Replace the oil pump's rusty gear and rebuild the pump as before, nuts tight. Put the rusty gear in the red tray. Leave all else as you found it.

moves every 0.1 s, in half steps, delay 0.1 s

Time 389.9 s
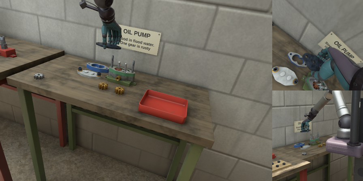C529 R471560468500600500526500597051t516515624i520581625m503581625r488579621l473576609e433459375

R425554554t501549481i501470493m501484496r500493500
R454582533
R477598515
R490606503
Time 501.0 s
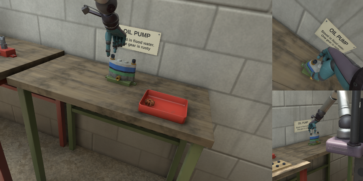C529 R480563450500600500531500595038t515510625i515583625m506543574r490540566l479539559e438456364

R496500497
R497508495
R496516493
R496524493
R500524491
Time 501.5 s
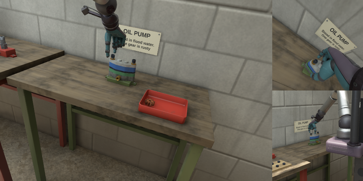C529 R480564449500600500531500595041t515508624i515585625m506543574r490540566l479539560e438457364

R505518476
R511508457
R507502450
R496500452
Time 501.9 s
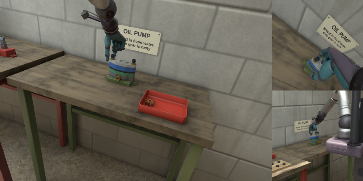C529 R480567447500600500531500595042t515508624i515588625m506543574r490540566l479539560e440458362

R480500468i501494500
R468500488i501493501
R465500511500498500500
R468500529i501498500
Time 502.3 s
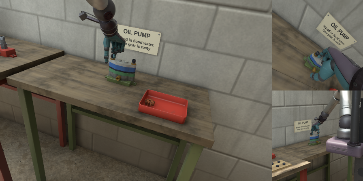C529 R480567441500600500532500595041t515508624i514584625m506543574r490540566l479539560e440456358

R482498538
R495498540i501505500
R513500527i500509500
R528500509i500511500
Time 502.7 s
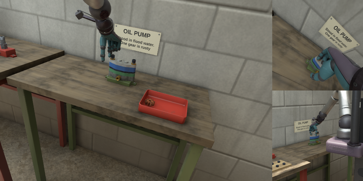C529 R475567446500600500531500595037t515508624i516577625m506543574r490540566l479539560e438456362

R534498488i499509500
R531498469i498507500
R520498459
R503498457i498496500
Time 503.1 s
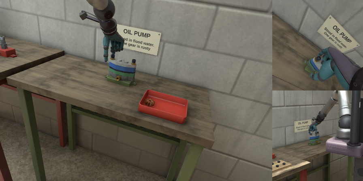C529 R479568446500600500530500595044t515508624i517592625m506543574r490540566l479539560e440458361

R487498468i499491500
R472498486i500489501
R466498510i501490501
R468500529i502493501
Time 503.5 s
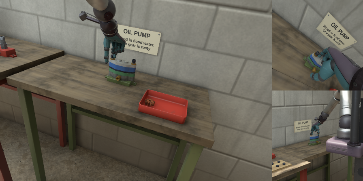C529 R480568441500600500532500595043t515508624i513589625m506543574r490540566l479539560e441456357

R479500539
R493500541i502503500
R513500527i501508500
R526500510i500511500
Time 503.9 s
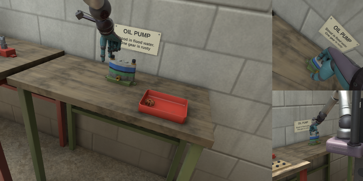C529 R476568446500600500531500595036t515508624i516575625m506543574r490540566l479539560e439456362

R533498489i499510500
R531498469i498509499
R522498458i498504499
R505498456i498497500
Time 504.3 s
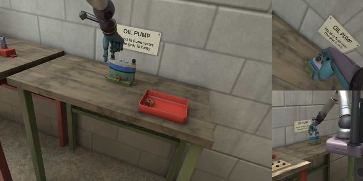C529 R479568446500600500530500595044t515508624i517592625m506543574r490540566l479539560e440458361

R487498468i498491501
R472498486i499489501
R466498510i501489501
R468500529i502492501
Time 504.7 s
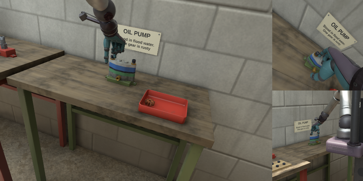C529 R480568441500600500532500595043t515508624i513590625m506543574r490540566l479539560e441457357

R479500539
R493500541
R513500527i501508500
R526500510i500511500
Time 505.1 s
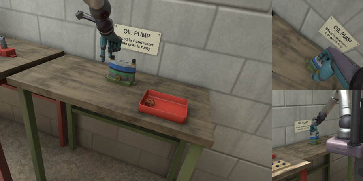C529 R476568446500600500531500595036t515508624i516575625m506543574r490540566l479539560e439457362

R533498489i499511500
R532498471i498509500
R522498458i498504500
R507500455i498498500
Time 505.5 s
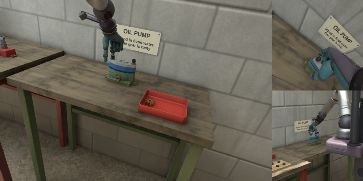C529 R479568447500600500530500595044t515508624i517591625m506543574r490540566l479539560e441458361

R489498467i498492500
R472500486i499489501
R466498510i501489501
R467500527i502492501
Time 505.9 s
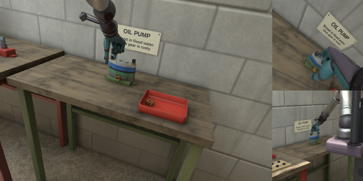C529 R480568441500600500532500595043t515508624i513590625m506543574r490540566l479539560e441457357

R477500540
R490500544i502503500
R512500534i501508500
R529500518i500511500
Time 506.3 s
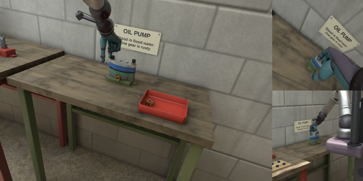C529 R475568446500600500531500595036t515508624i516575625m506543574r490540566l479539560e439457362

R528498505i499509500
R520496498i499507500
hold
Ri499499500
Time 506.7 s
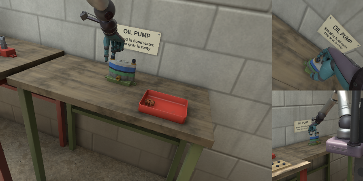C529 R479568448500600500531500595042t515508624i516587625m506543574r490540566l479539560e440459363

hold
Ri500497500
R503498489
R510500474
R512500459i500499500
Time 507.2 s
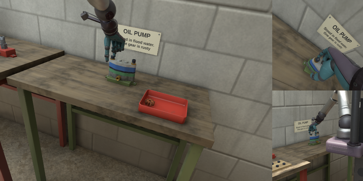C529 R480568448500600500531500595042t515508624i515586625m506543574r490540566l479539560e440459363

R503500452
R489500460i500494500
R474500478i501493500
R466500501i501494500
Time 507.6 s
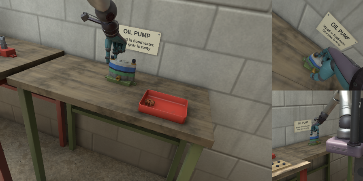C529 R481568442500600500531500595043t515508624i514589625m506543574r490540566l479539560e442458358

R466498521
R473500533
R486500540i501504501
R501498538i501508501
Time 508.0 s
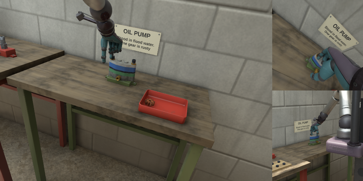C529 R476568443500600500531500595037t515508624i515577625m506543574r490540566l479539560e440456360

R514494529i500512501
R519484517i499509500
R518474508
R529472498i499500500
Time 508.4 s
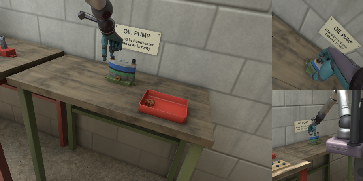C529 R477568449500600500531500595041t515508624i516586626m506543574r490540566l479539560e439458364

R552478487
R583486476i500498500
R609492469
R618494466
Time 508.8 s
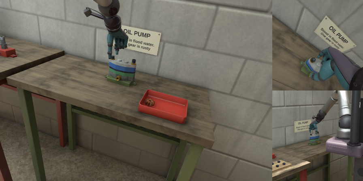C529 R484564448500600500531500595042t515508624i515586626m506543574r490540566l479539560e441458362

R616494465
R589494471
R554496481
hold
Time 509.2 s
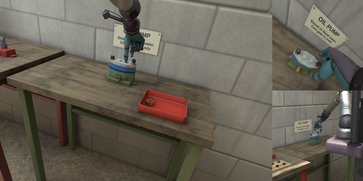C529 R503564442500600500531500595041t515508624i515586626m506543574r490540566l479539560e449465358

hold
R501498497
hold
hold
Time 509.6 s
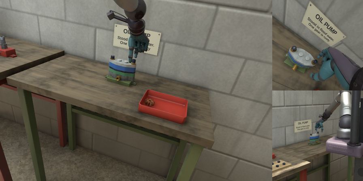C529 R506563441500600500531500595041t515508624i515586626m506543574r490540566l479539560e450466358

hold
R497504495
R496512493
R496520493
R498522492
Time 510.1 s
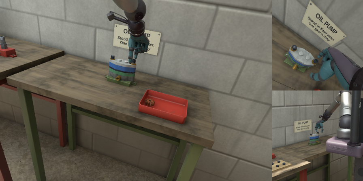C529 R506565441500600500531500595041t515508624i515586626m506543574r490540566l479539560e450466357

R503518477
R509508458
R504502450
R494498453i500497500
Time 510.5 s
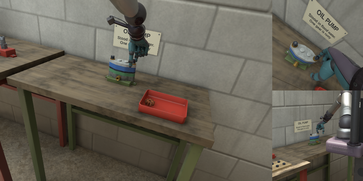C529 R507568437500600500531500595043t515508624i515590626m506543574r490540566l479539560e452467356

R480498468i500494500
R468498488i501493500
R466500512i501496500
R470500528
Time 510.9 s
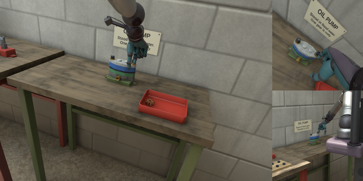C529 R504567433500600500531500595040t515508624i514583625m506543574r490540566l479539560e451465351

R480500539
R493500541i501506500
R512500530i501510500
R526500510i500512500
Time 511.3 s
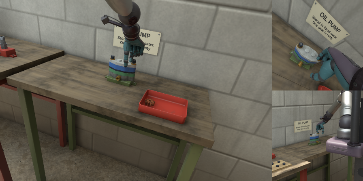C529 R501568438500600500531500595037t515508624i516578625m506543574r490540566l479539560e450465354

R533498486i499509500
R530498467i498506499
R520498457
R506498458i498496500
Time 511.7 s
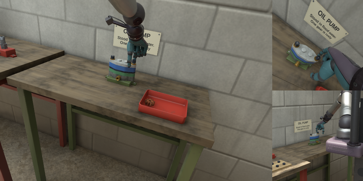C529 R506568437500600500531500595046t515508624i516594624m506543574r490540566l479539560e452467355

R488498470i499491501
R473498488i500489501
R465500511i501490501
R467500527i502493501
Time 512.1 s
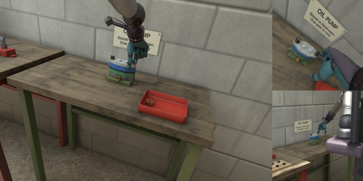C529 R505568433500600500532500595042t515508624i513587625m506543574r490540566l479539560e452465351

R479500539
R493500541
R511500528i501508500
R526500510i500511500e505512518
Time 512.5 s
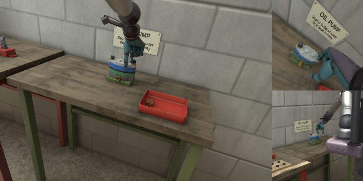C529 R501568438500600500531500595036t515508624i516575625m506543574r490540566l479539560e450465354

R533500486i499511500
R533498468i498509500
R522498458i498504500
R506498458i498497500
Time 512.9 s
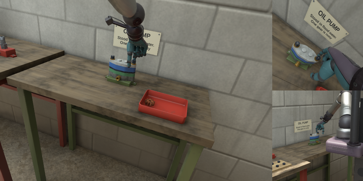C529 R505568437500600500530500595045t515508624i517594625m506543574r490540566l479539560e451467356

R485498469i498492501
R472500486i500489501
R466500510i501489501
R467500527i502492500
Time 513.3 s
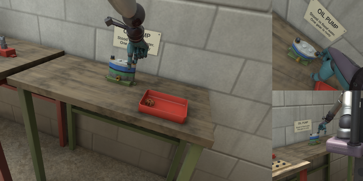C529 R505568432500600500532500595042t515508624i513587625m506543574r490540566l479539560e451465352

R479500539i502497500
R493500541i502503500
R511500528i501507500
R526500510i500511500
